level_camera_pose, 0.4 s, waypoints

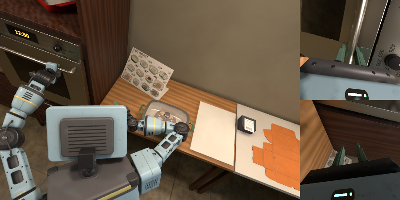R -80 1031 771, -59 9 80, -38 -91 -18, 34. L -439 810 835, -5 46 89, 15 -88 46, 27. Base. Camera 2081, 12 77 63, 99 -15 0
R480758443441509580462409482034 L390703459495546589515412546027 B500500500

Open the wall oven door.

R480758443441509580462409483034 L387704450496546589515412546027 B500500501
